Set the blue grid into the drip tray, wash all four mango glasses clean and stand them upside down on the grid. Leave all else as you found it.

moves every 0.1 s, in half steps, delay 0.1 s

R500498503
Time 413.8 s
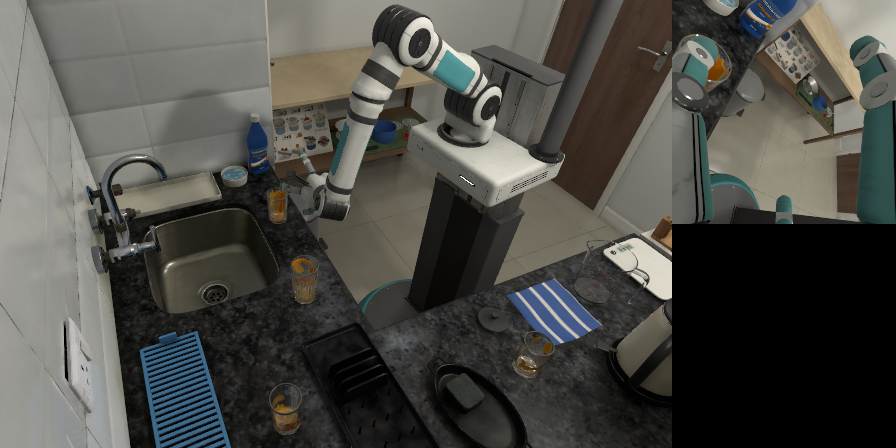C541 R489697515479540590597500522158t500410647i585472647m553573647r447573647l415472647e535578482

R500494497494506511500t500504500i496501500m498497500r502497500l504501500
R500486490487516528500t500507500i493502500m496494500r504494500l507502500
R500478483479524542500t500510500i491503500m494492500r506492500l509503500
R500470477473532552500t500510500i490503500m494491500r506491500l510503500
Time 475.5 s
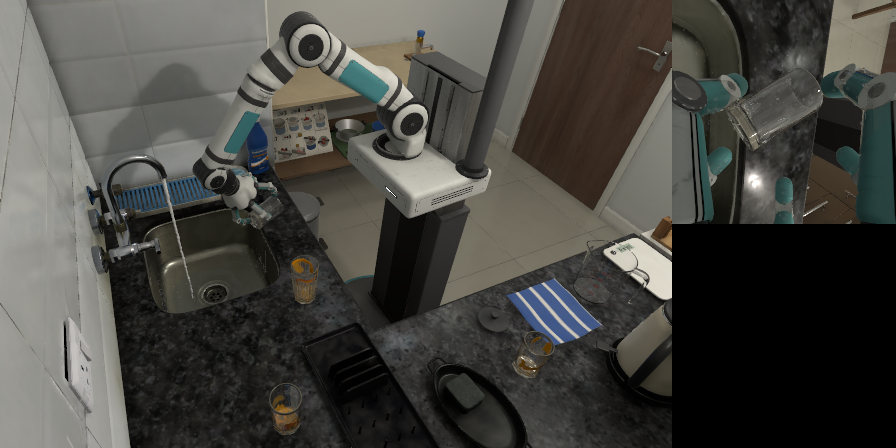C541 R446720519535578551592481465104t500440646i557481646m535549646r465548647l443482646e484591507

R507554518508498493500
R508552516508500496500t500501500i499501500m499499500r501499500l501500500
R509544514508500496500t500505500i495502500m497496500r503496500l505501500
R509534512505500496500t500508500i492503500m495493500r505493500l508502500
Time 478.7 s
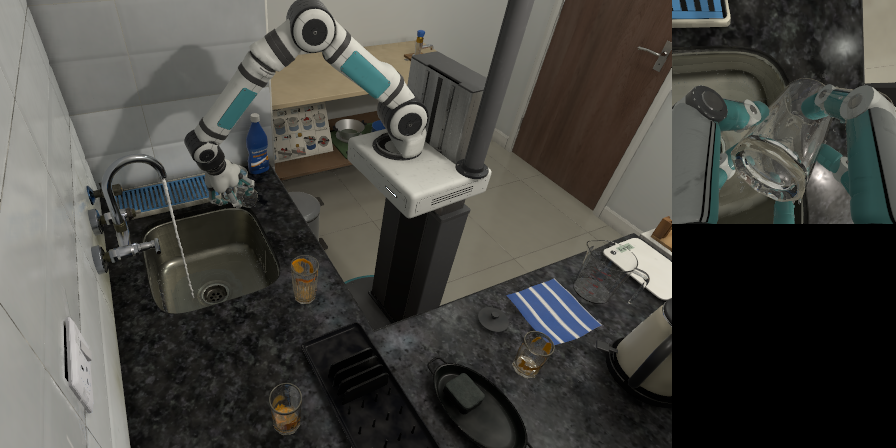C541 R426714523516591538581510442056t500466644i536488645m520533645r479528644l465488644e487585515

R386484522495550546500m492465483r516469481l525510488
R384486521494550545500
R384490521492550544500
R384490521488548543500
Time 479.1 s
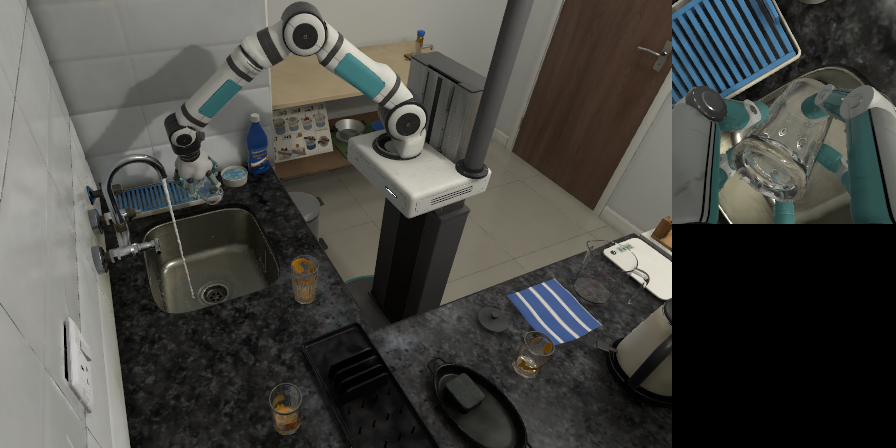C541 R399711528498595532546529416056t500466644i536487645m521533645r480528644l465488644e482589519

R384492521486546542500
R384492518486546542500
R385496517485544541500m493464483r515468481
R387498511485536541500
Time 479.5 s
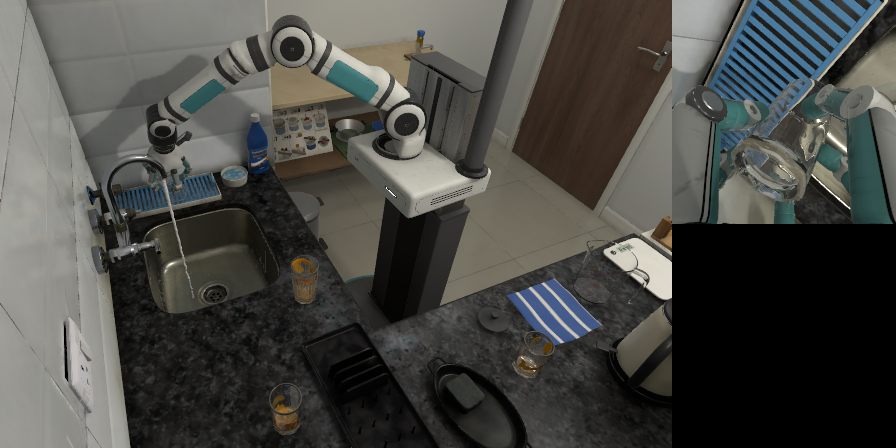C541 R373710532478594526504527404056t500466644i536487645m521533645r480528644l465488644e475598523

R390500508487528538500
R407502501490518530500
R428504496493508522500
R459502495498502513500i471523482l524511489
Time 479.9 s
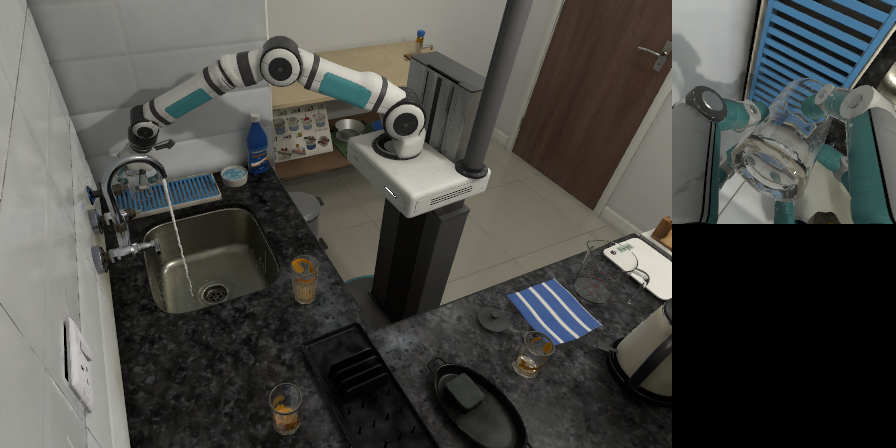C541 R350710533461589523480516403056t500466644i536487645m521533645r480528644l465488644e468611525

R488500496
Rm494463483r514468481
hold
hold
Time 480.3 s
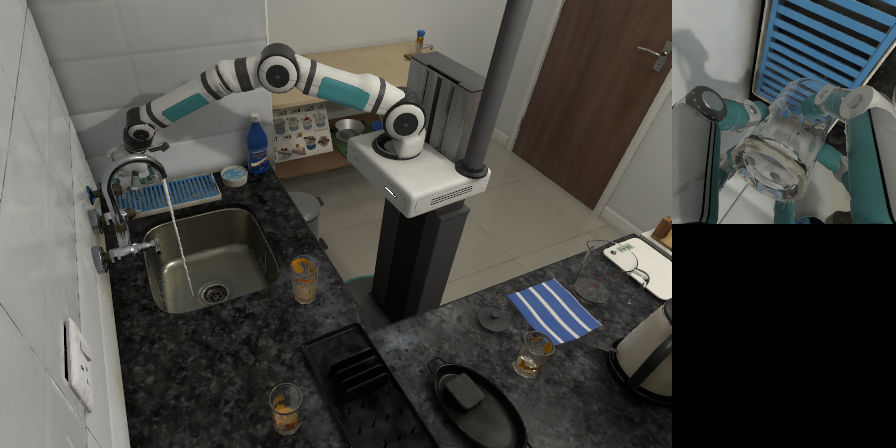C541 R346710533458588523479515403056t500466644i536487645m521533645r480528644l465488644e467615525

hold
hold
hold
hold
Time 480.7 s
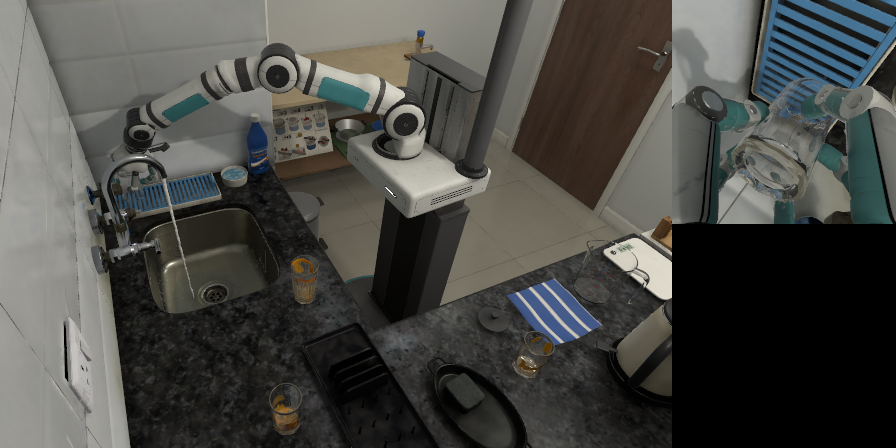C541 R346711533458588523479515403056t500466644i536487645m521533645r480528644l465488644e467615525

R502516501498500496500
R503536502495500494500
R503540502495500494500
R503526502i471524481m494463482
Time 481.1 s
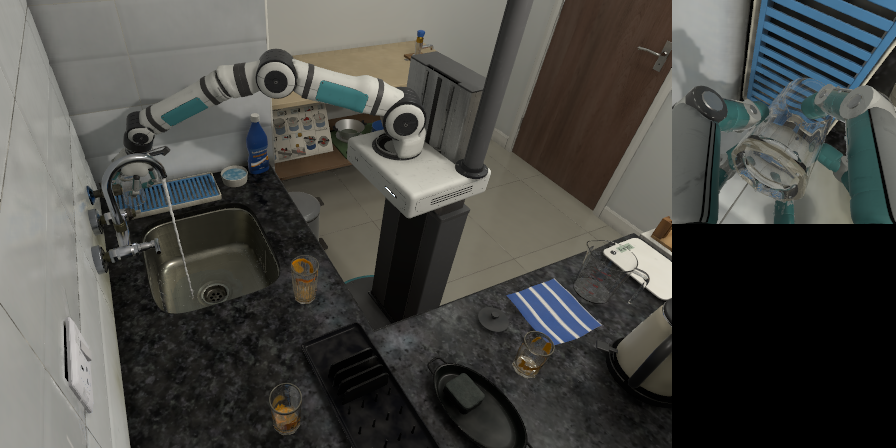C541 R346716533461590521480514403056t500466644i536487645m521533645r480528644l465488644e465619525

R504518501
R504516501
R503508500
Rt500517493i474517486m493470487r514477487l518508493
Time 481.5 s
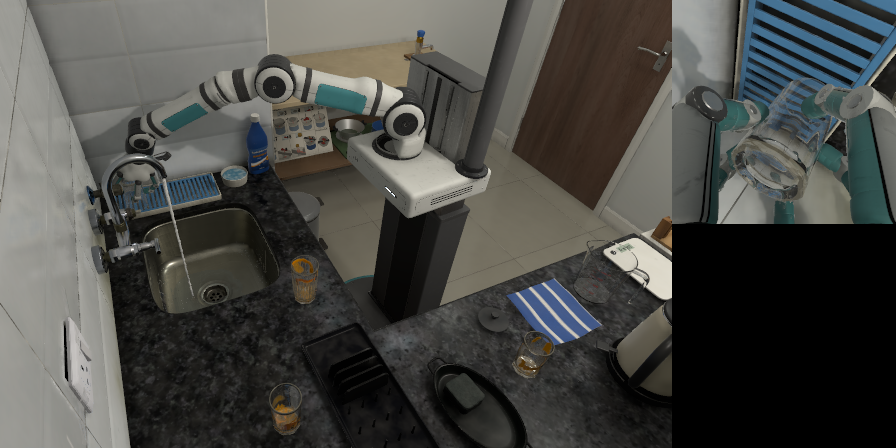C541 R346720533461590520480513403056t500466644i536487645m521533645r480528644l465488644e464623525

Rt500506498i492506497m497490497r504491497l507503498
Rt500499500i501500500m500501500r500499500l500500501
R503500500m500501500r499500500l500499500
Rt500499500i501500500m501501500l500500499
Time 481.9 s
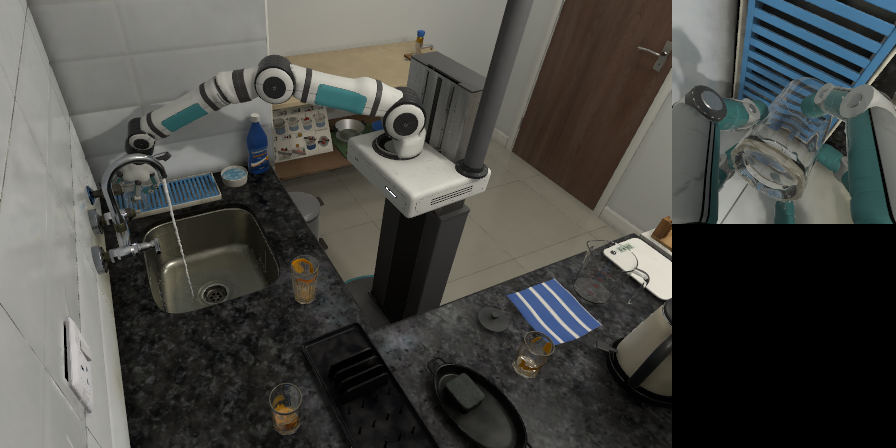C541 R346720533461590520480513403058t500465644i537486645m521534645r479530645l464488645e464623525

Ri501501500r499500500l500500499
Rt500498500i503500500m503502500r498501500l498500500
Rt500492501i507499501m506505501r495506501l494499501
Rt500490501i508499501m507505501r494508501l492498501
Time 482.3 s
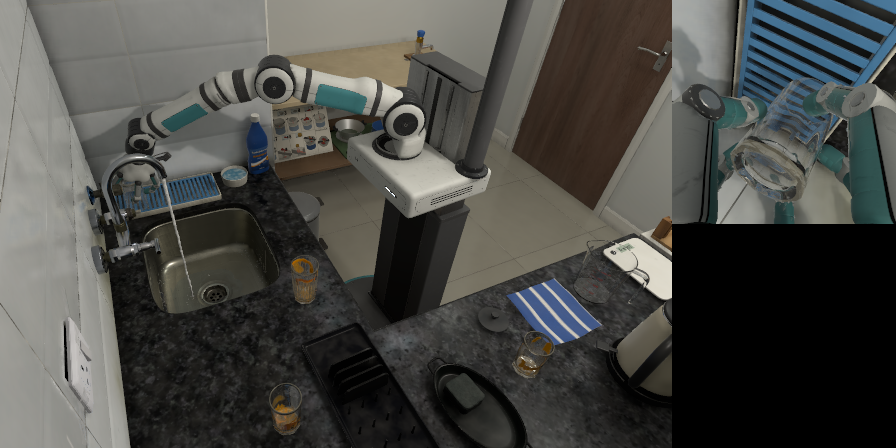C541 R346721533461590520480513403062t500463645i539486645m523535645r478531645l462487645e464623525

R502498501i505499501m504503501r496506501l494498501
Rt500496501i502500501l497499501
Rm500499501
Rt500499501
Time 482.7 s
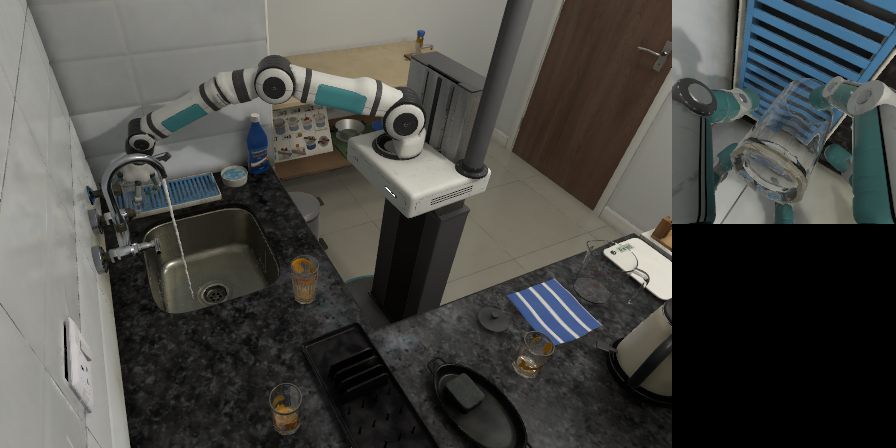C541 R346721533461590520480513403078t500454646i545485646m528539646r473537646l455486646e464623525

hold
R503496500
R506476499
R506448499t500499500i501500500r499501500l499500500
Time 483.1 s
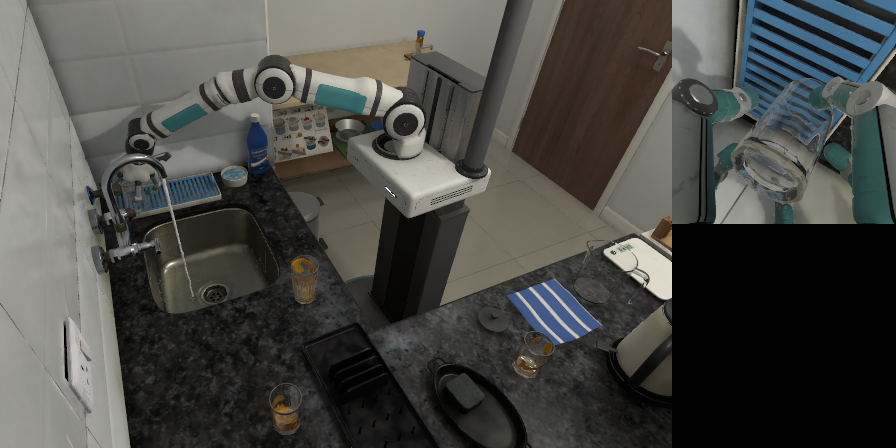C541 R346720533461590520480513403078t500453647i545485647m528538647r473537646l455485646e464623525

R511424496498502499500t500496500i504499500m502503500r497504500l496499500
R520414493495504496500t500492500i507498500m504506500r495507500l492498500
R547422480488508493500t500490500i510497500m506509500r493509500l490497500
R580438467477514490500t500489500i511496500m507510500r493510500l489496500
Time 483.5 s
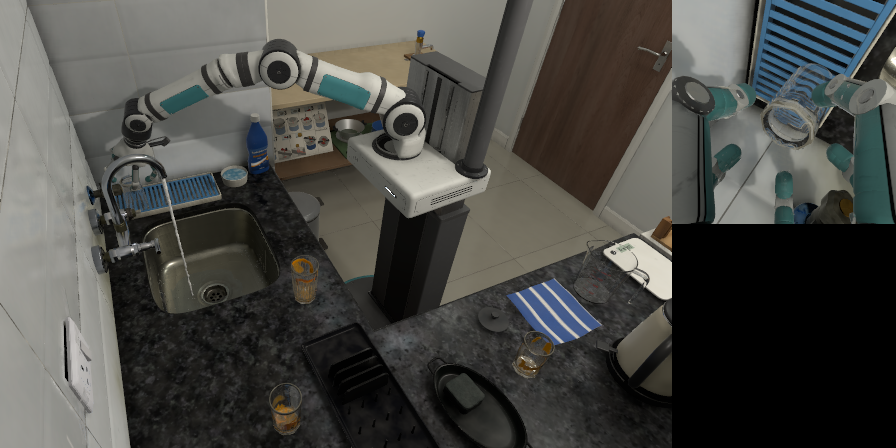C541 R350704532463591518478511403087t500448647i549484647m530541647r470542646l451484647e467613525

R603458455471516486500t500489500i512496500m507510500r493510500l489496500
R614476448472514481500t500488500i512496500m507510500r493510500l488496500
R616492442471512478500t500488500i512496500m507510500r493510500l488496500
R614500438471510478500t500491500m506508500l491497500
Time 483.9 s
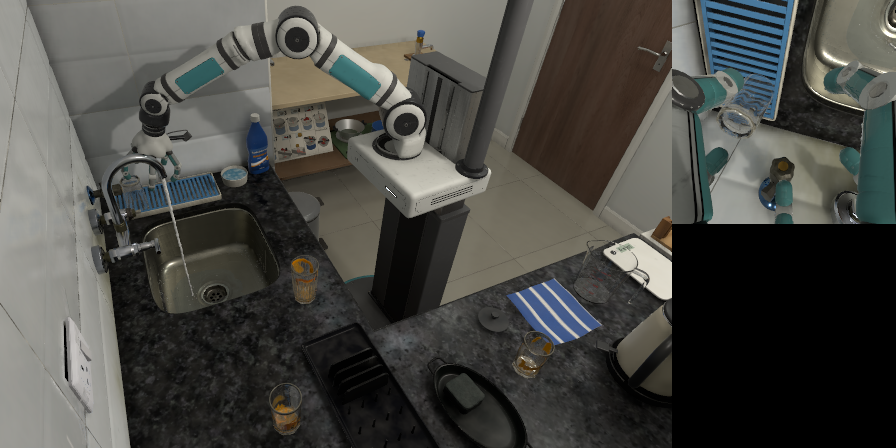C541 R372697521474597503468494405115t500434647i563480647m538553647r462553647l438480647e478593525

R614504438473510480500
R615506439473510480500r498502500
R615508439473510480500r499501500
R614510440474510478500
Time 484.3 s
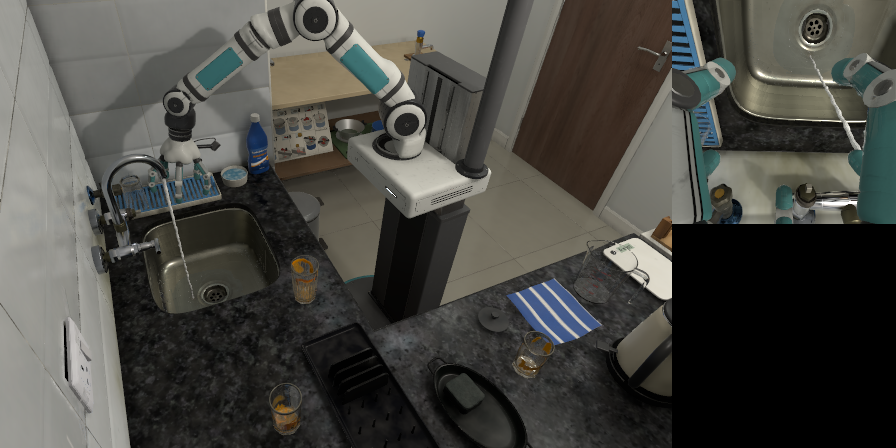C541 R397698507488598485459481411130t500427647i569478647m543559647r457559647l431478647e489582524

R614510440475510476500
R614510438475510476500
R614510438477510478500
R615510439477512478500
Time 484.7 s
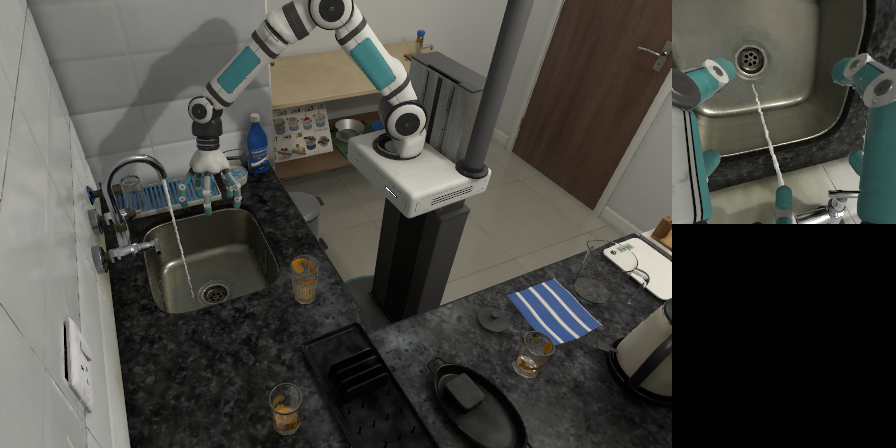C541 R422700493501595468448473419130t500427647i569478647m543559647r457559647l431478647e497575523

R615512439476512475500
R614512440476512475500
R613510439479510474500
R614510440480510473500
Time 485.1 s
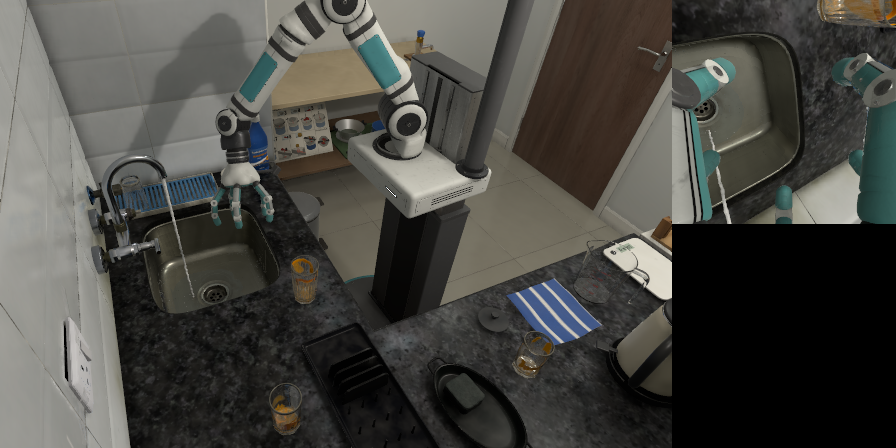C541 R447703479513587452436470429130t500427647i569478647m543559647r457559647l431478647e503571522

R614510440480512473500
R611510441480512473500
R598510449484510475500
R579508461487506480500
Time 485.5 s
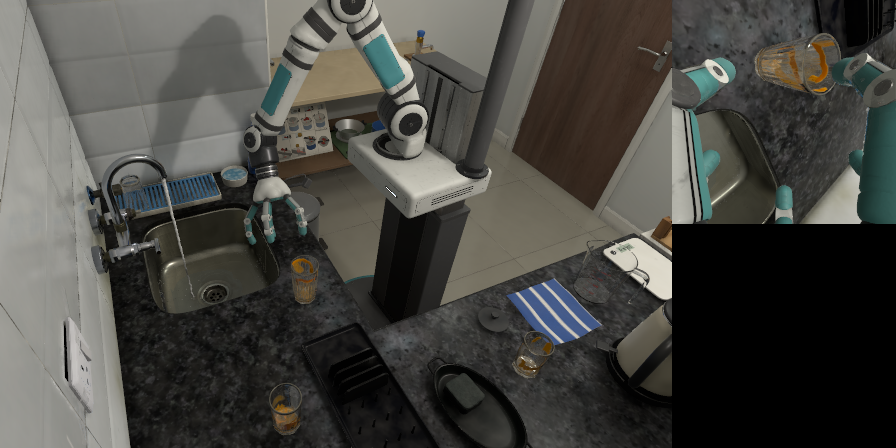C541 R471704466524576439425475439130t500427647i569478647m543559647r457559647l431478647e506569518

R548504479492504487500
hold
R504500501
hold
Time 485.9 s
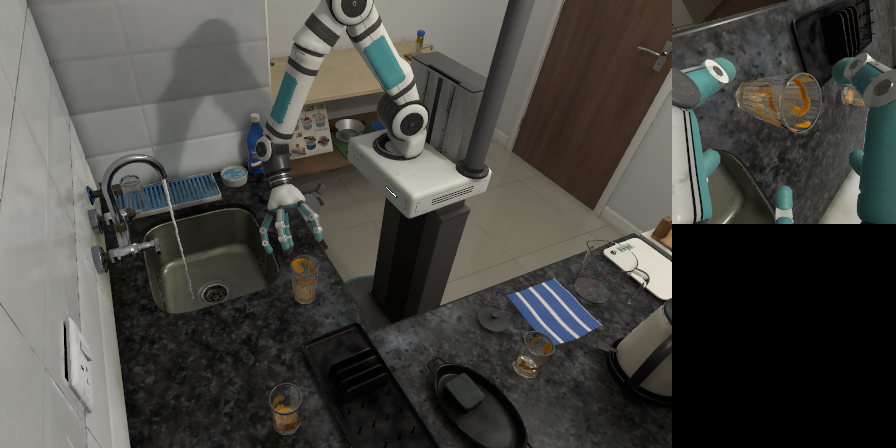C541 R480705461528571435421478442130t500427647i569478647m543559647r457559647l431478647e506570516

hold
hold
R500498503
hold
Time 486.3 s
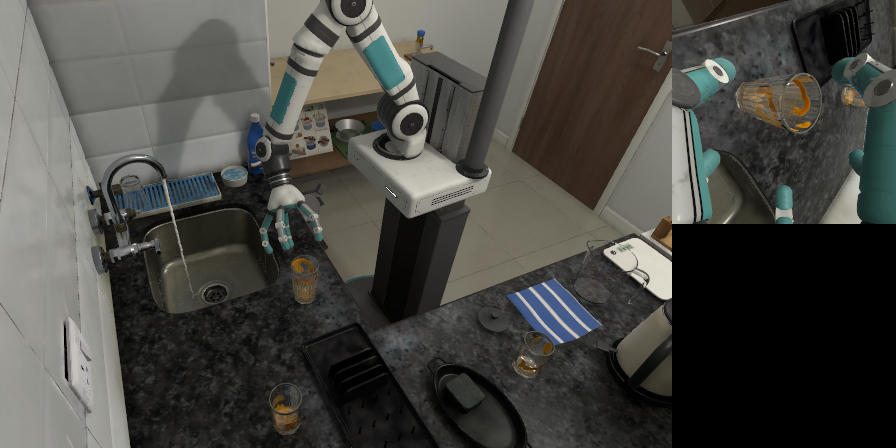C541 R480705461528571435421479442130t500427647i569478647m543559647r457559647l431478647e506570516

hold
hold
hold
hold
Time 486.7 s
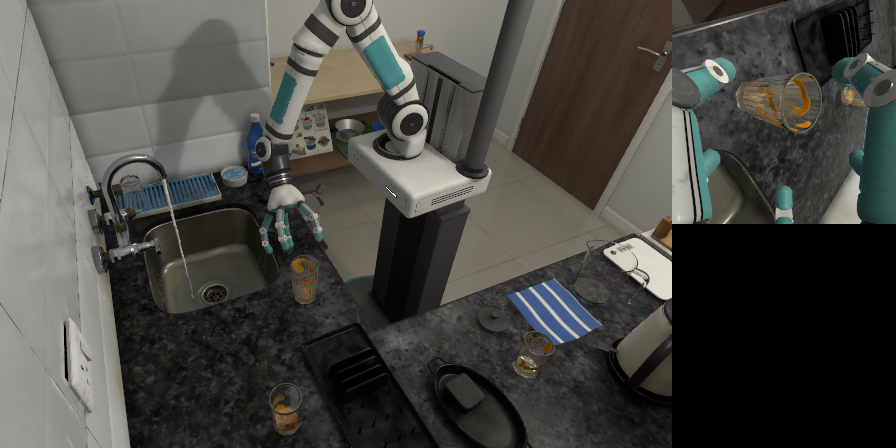C541 R480705461528571435421479442130t500427647i569478647m543559647r457559647l431478647e506570516

R503500500
R511514486
R520528470
R523540460
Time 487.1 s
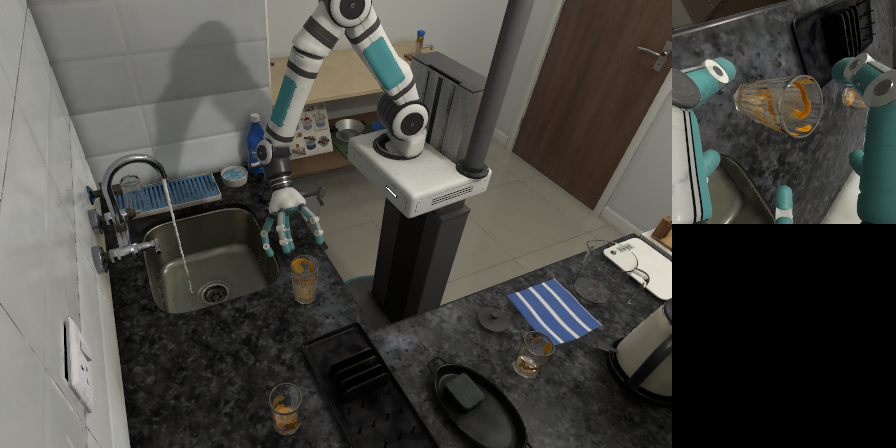C541 R481708459528571435422478442130t500427647i569478647m543559647r457559647l431478647e505571515

R521546458t500503500i499500500m500499500r501499500l501500500
R518546466t500506500i496501500m498497500r503496500l505501500
R514542475t500509500i493503500m496494500r505493500l508503500
R509534484t500510500i490503500m494492500r507491500l510503500
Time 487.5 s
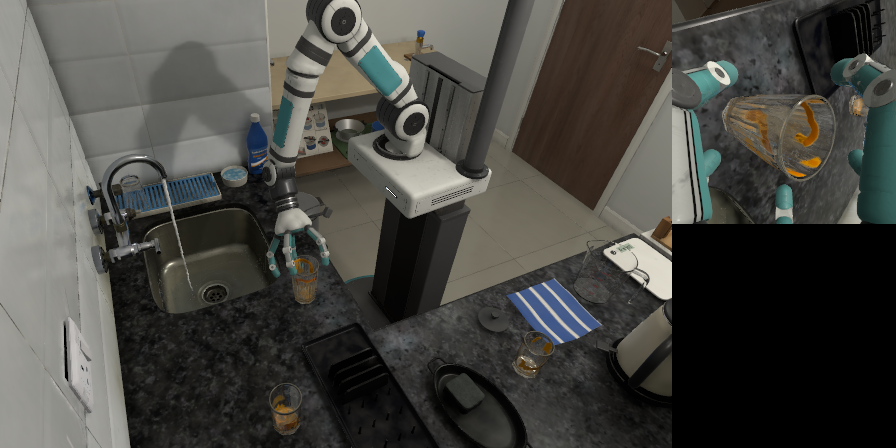C541 R485718450529571436422479442125t500431647i567478647m542558647r459557647l433478647e499577506

R506526492t500508500i489504500m493491500r507490500l511504500
R504514498t500505500i489503500m493491500r507490500l511504500
Rt500504500i489504500m493491500r507490500l511504500
Rt500504500i489504500m493491500r507490500l511504500
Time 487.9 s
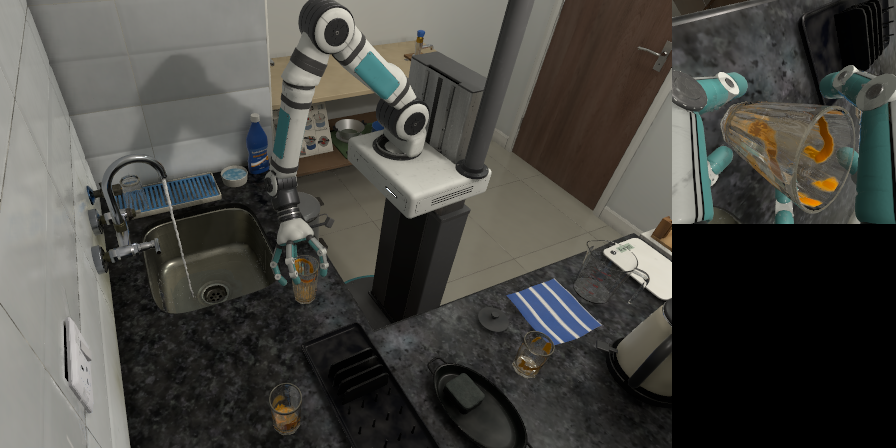C541 R486723448528571435421479442101t500440647i555482647m535548647r467546647l446482647e496581503

Rt500506500i489504500m493491500r507490500l511504500
Rt500508500i489504500m493490500r507490500l504501500
Rt500510500i499500500m501501500r507490500l499499500
Rt500511500r507491500
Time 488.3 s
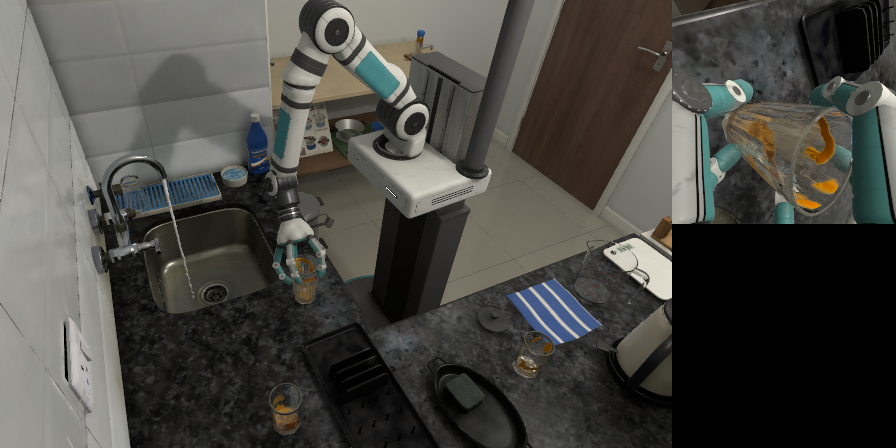C541 R486723448528571436421479442080t500447647i545485647m529540647r475534647l451484647e496581502

Rt500511500m503503499r500501500
Rt500511500r499502499
Rt500511500i500501499
Rt500506498i487505497m492489498r509487496l512505498
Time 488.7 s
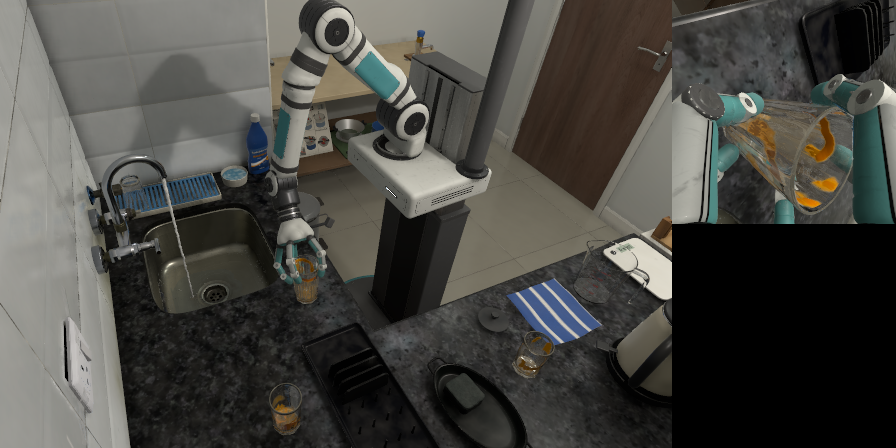C541 R486723448528571436421479442074t500460647i547484647m531543647r476534647l450483647e496581502

Rt500515493i472509491m482475492r519474488l529510492
Rt500525486i460513481m473463482r527463476l541514482
Rt500527486i462514482m477468484l536512484
Ri467514484m481473486r524464476l530511486
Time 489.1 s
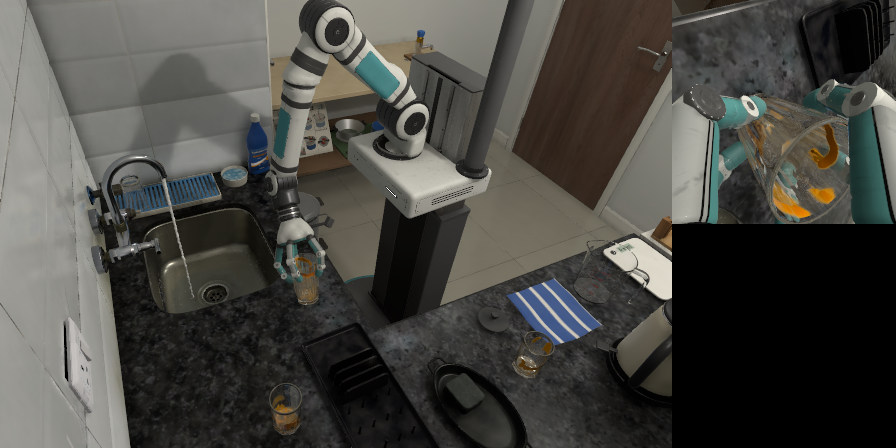C541 R486723448528571436422479442063t500462646i539485645m525535645r479531646l461486645e496581503

Ri468514485
hold
Rr523463475
hold
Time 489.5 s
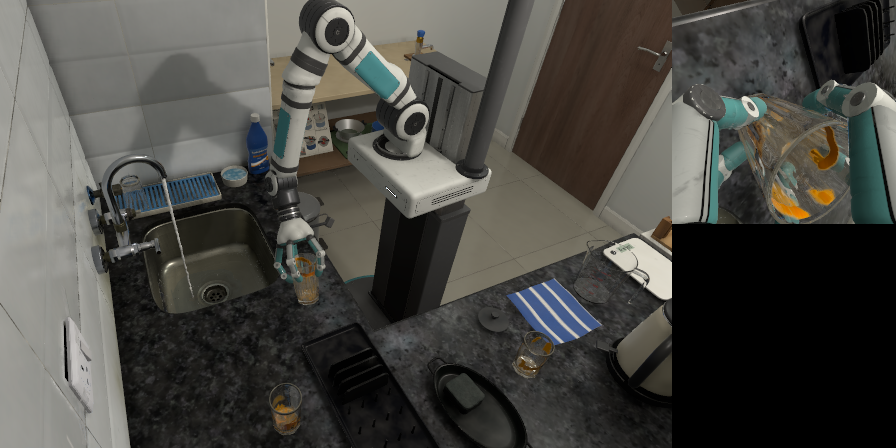C541 R486723448528571436422479442063t500463645i538486645m525535645r479531646l461487645e496581503

hold
hold
hold
Ri469514485r523463475
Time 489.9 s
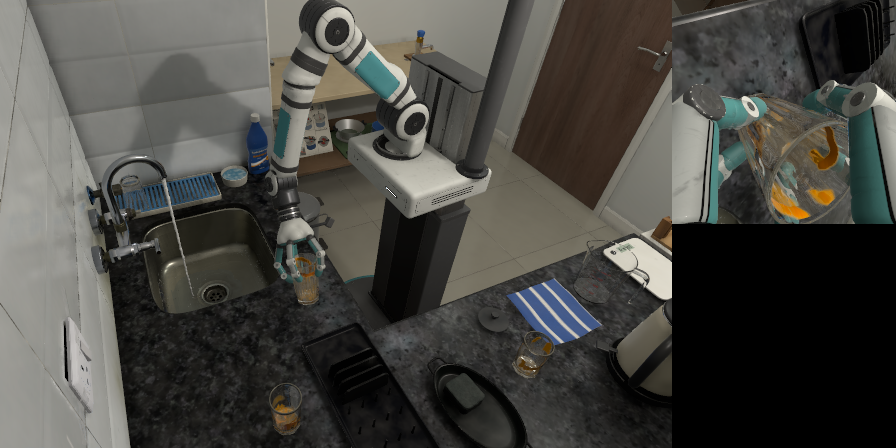C541 R486723448528571436422478442062t500463645i538486645m525535645r479531646l461486645e496581503

R502498501i469515485m483472487r522463475l530510486
R502478501
R502450501
R490436507507506500500
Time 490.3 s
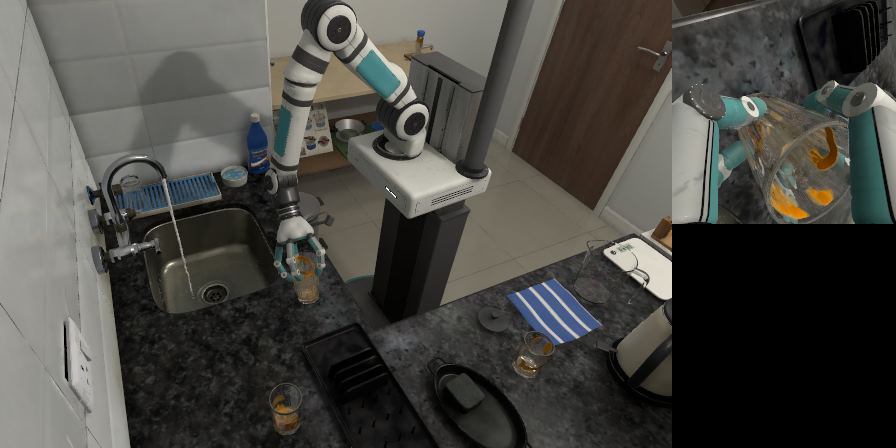C541 R486720448528571436421479442062t500463645i539486645m524535645r478531646l461486645e497580503

R475436516516514499500
R458458529528526499500
R441486539540540497500
R435506544542544501500m484472487r523463475l529512487
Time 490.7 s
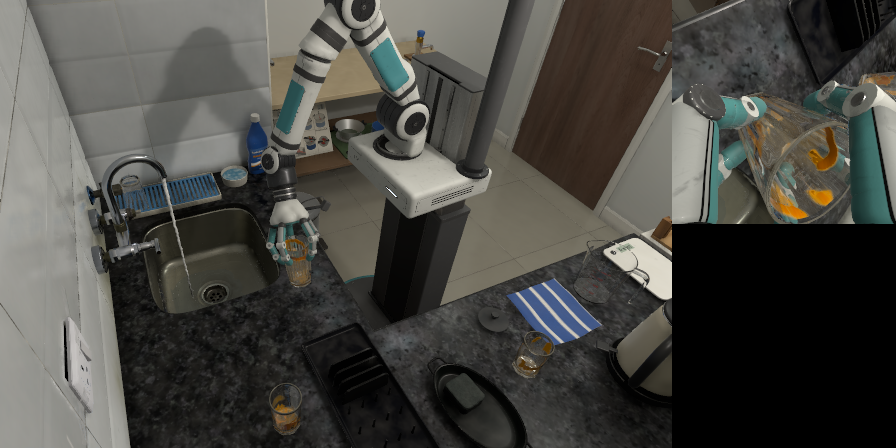C541 R479710453520581445413488451062t500463645i539486645m524535645r478531646l461486645e509570509

R441518546539542504500
R447522548535540506500
R453524547530538507500i469514486m485471487
R455522541523534510500r522462474
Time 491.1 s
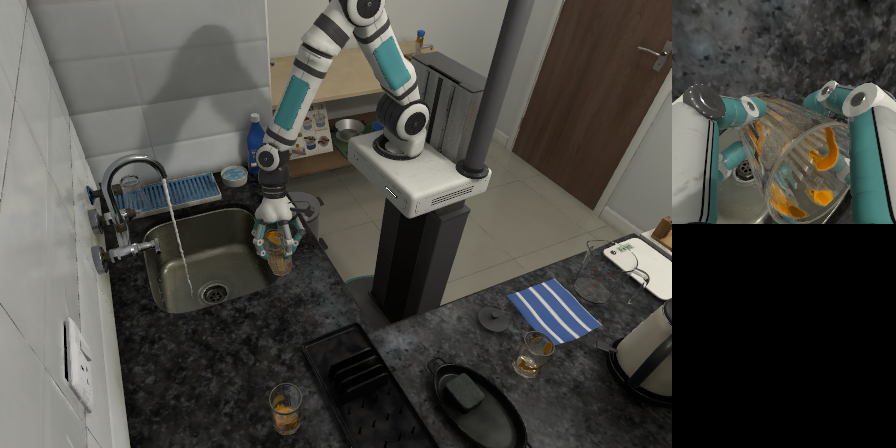C541 R466714463503594466402495479062t500463645i539486645m524535645r478531646l461486645e512568510

R456522535518530513500
R460522533516528515500
R460524533516528515500
R446534529508534519500
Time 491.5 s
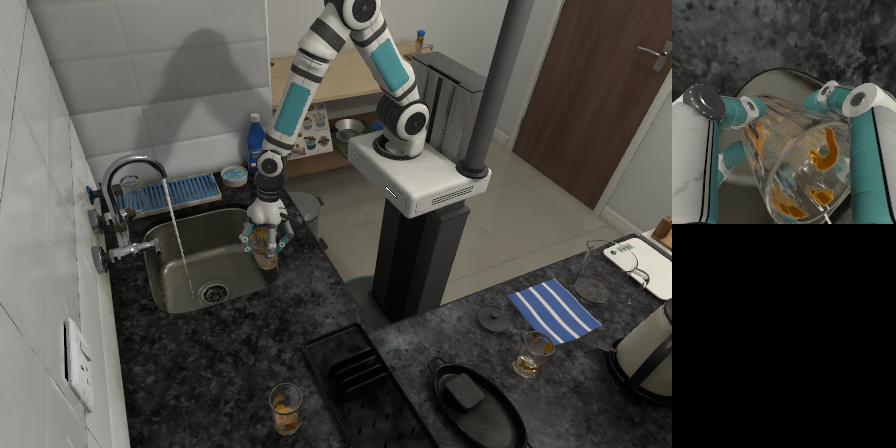C541 R456719471488597480401488500062t500463645i539486645m524535645r478530646l461486645e509570508

R428548526495544526500
R413562553493552532500
R407570585495556536500m486470487l528513487
R421562579490546530500
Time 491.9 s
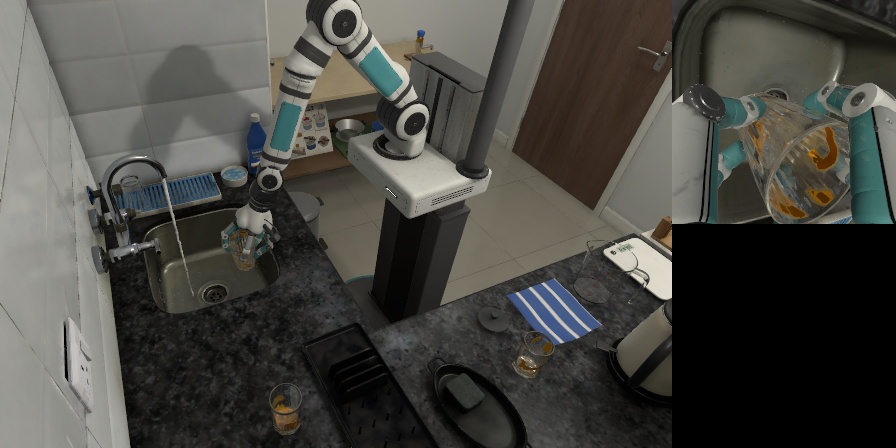C541 R439731479463592487411469534062t500463645i539486645m524535645r478530646l461486645e499577505

R441546549482532521500
R452536527475524516500
R456536522474520515500
R441546516465522514500
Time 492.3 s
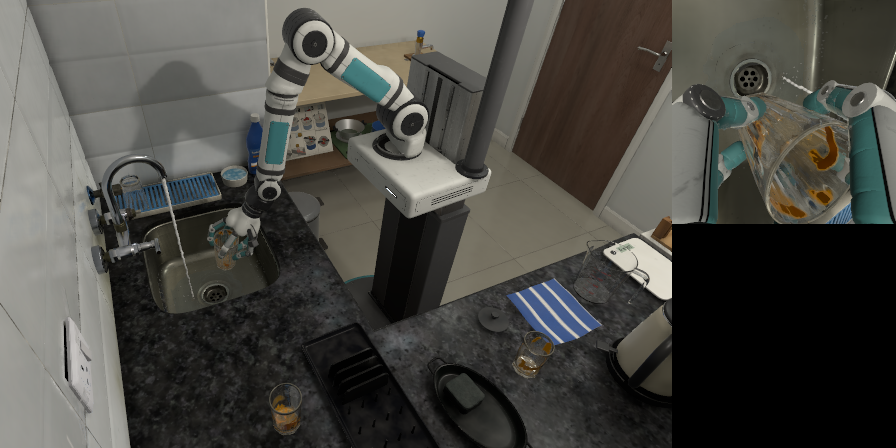C541 R425741489447583485427464558062t500463645i539486645m525534645r478530646l461486645e486589507

R422560507454524511500
R416562495461518509500m487471487r521461474
R420550483479508504500
R431538476493502502500
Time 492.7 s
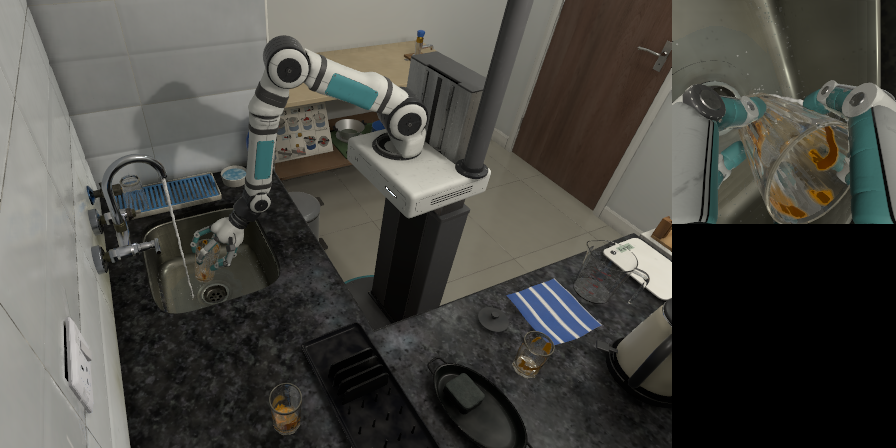C541 R408753488438573472439478576062t500462645i539486645m525534645r478530646l461486645e473606511

R441530476
R450524477
R454520481
R470514487
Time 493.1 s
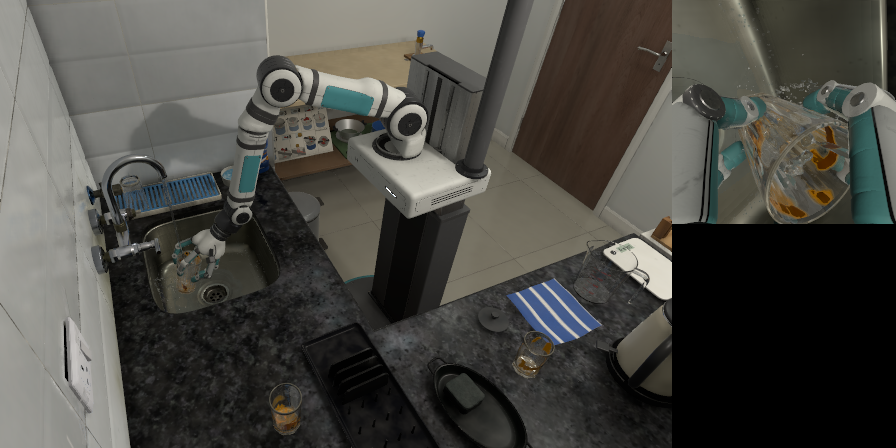C541 R395760483438573471439478577062t500462645i539486645m525534645r478530646l461486645e468617510

R489504494
Ri470515486m487470487r520461473
Rt500529487i463513482m478470483r527463475l535513482
hold
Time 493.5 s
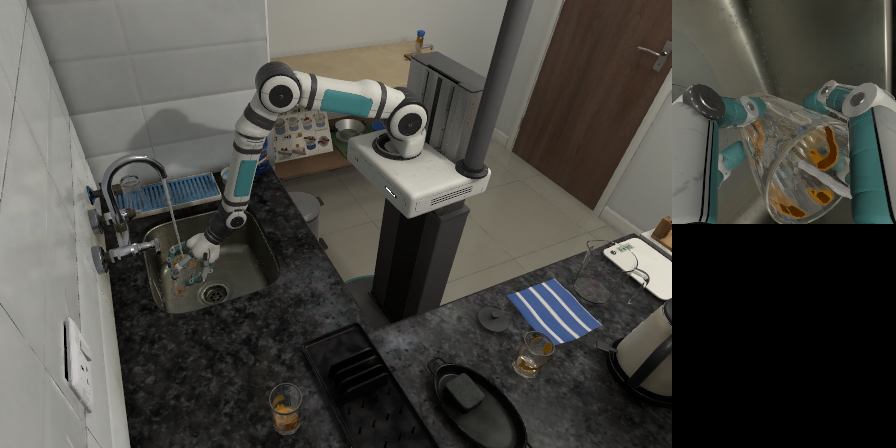C541 R392761481438573471439478577062t500462645i539486645m525534645r478530646l461486645e467621509

hold
hold
hold
hold
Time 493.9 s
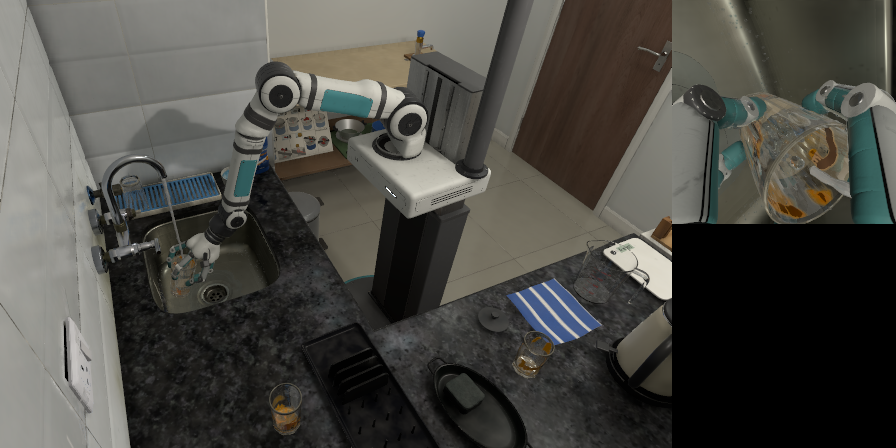C541 R392761481438573471439478577062t500462646i538485645m524534645r478531647l462486645e467621509

hold
hold
hold
hold
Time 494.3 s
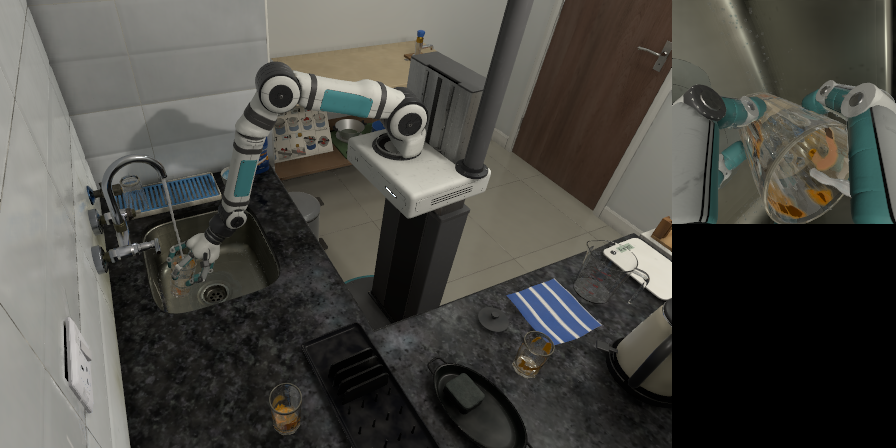C541 R392761481438573471439478577062t500462646i538485645m524534645r478531647l462486645e467621509

hold
Ri465514482r526462473
hold
hold
